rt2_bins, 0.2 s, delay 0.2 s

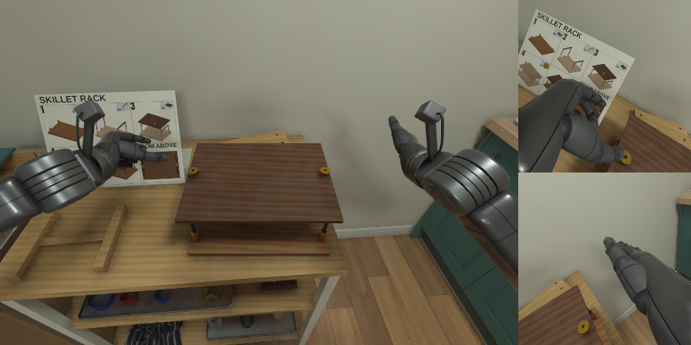R 506 -233 782, 58 58 -57, 70 -71 0, 30, tips 56 104 74, 26 144 97, 5 153 102, -18 145 97, -40 122 85. L 510 236 782, 58 -58 -57, -70 -71 0, 47, tips 15 -7 126, 17 -89 127, 5 -49 99, -10 -40 66, -21 -39 59. Base. Head 0 44. Camera 75 1 1128, 72 0 -69, 0 -100 0

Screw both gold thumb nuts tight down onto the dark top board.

0 128 128 128 128 128 128 176 128 128 128 128 128 128 128 128 128 128 128 128 128 128 128 128 128 128 128 128 128 0 128 128 128 130 128 128 129 128 128 128 128 128 128 128 128 128 128 128 128 128
